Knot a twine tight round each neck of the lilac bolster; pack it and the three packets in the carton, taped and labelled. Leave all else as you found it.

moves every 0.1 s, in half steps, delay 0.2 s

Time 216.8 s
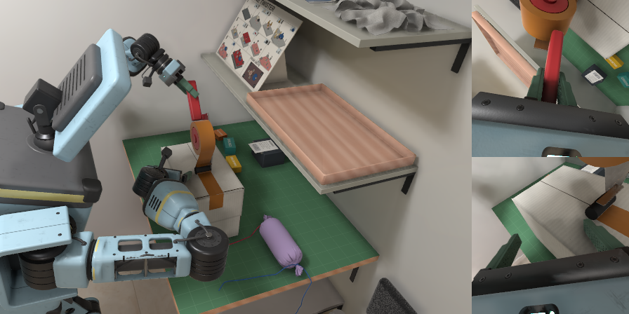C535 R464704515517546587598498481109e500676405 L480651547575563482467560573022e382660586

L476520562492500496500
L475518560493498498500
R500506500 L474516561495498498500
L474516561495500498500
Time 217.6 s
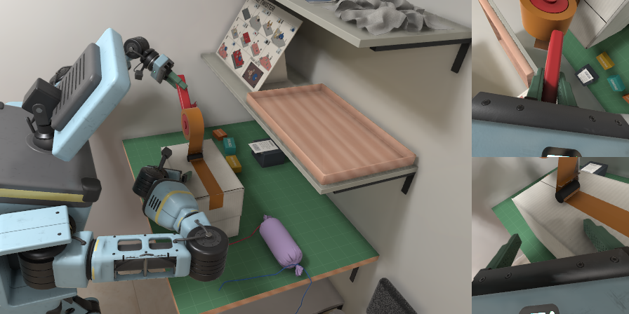C535 R464704515517546587598498481109e500676405 L468657574579553471472574561022e358667588

L475514560497500499500
L475514560497498499500
L475512560497498499500
L475512558497498499500
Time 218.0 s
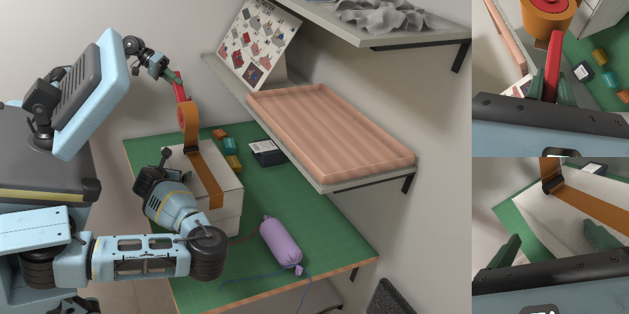C535 R464704515517546587598498481109e500676405 L463660586581550468474578557022e352668587

L479512553497500499500
L485508540
L490506525501498502500
L496504512
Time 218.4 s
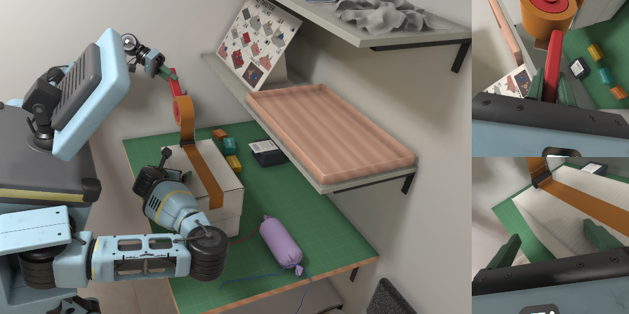C535 R464704515517546587598498481109e500676405 L457662599582546466476581553022e349668586

hold
hold
L498502505
L496502512
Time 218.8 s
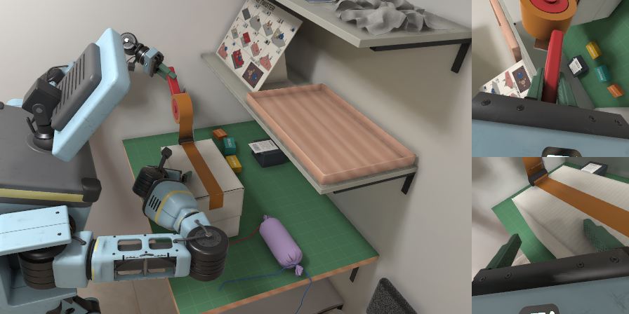C535 R464704515517546587598498481109e500676405 L456663602582546466476582552022e349668586

L490500525
L488500530505500502500
L491502522504500500500
L497510510502500499500
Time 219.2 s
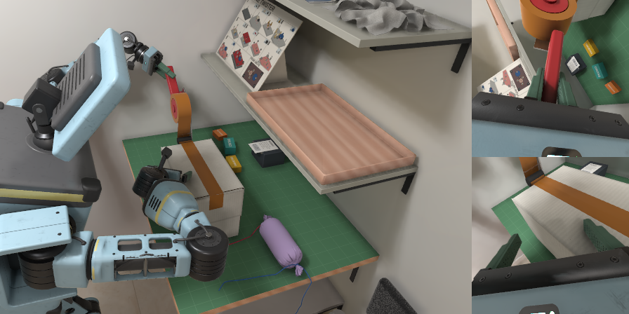C535 R464704515517546587598498481109e500676405 L454664606581548467474580554022e349668586

L504510492
L509502479495500498500
L509496479
L505496485
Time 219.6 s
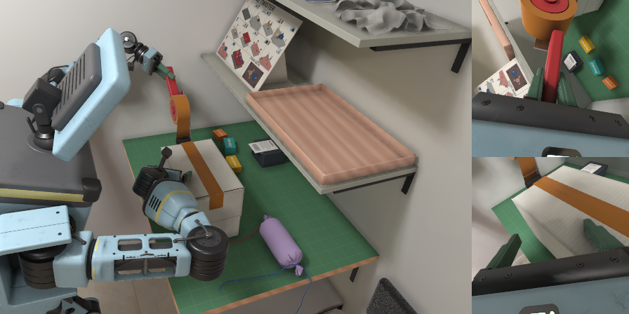C535 R464704515517546587598498481109e500676405 L454665607581550469474578557022e349669586

hold
hold
hold
L500498504
L496498512
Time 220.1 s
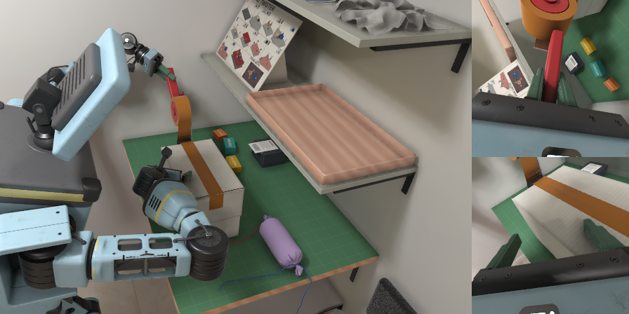C535 R464704515517546587598498481109e500676405 L455665605581550469474578557022e349668586

L492508520
L491518521
L497524503
L505520485
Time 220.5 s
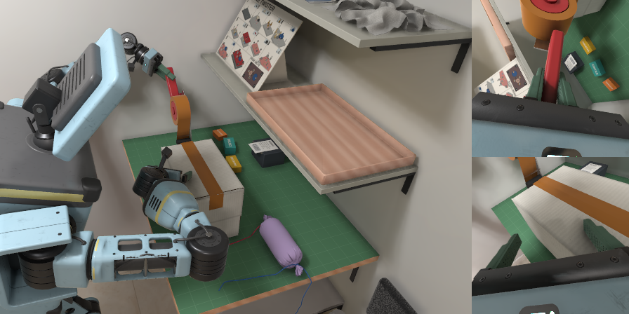C535 R464704515517546587598498481109e500676405 L454667607581549468474579556022e349669586

L509512479
L508502482
L505498490
L501496497
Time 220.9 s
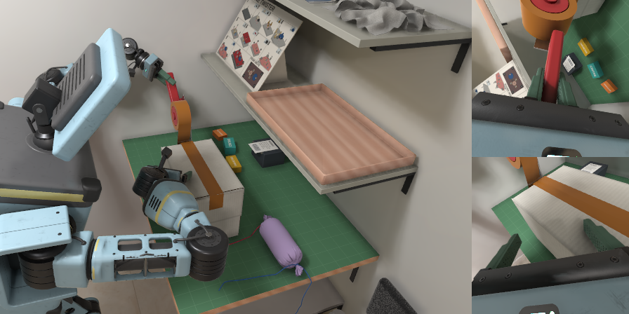C535 R464704515517546587598498481109e500676405 L455671605581549469474579556022e347669585

L498496505
L495496510
L492508518495500498500
L492518520
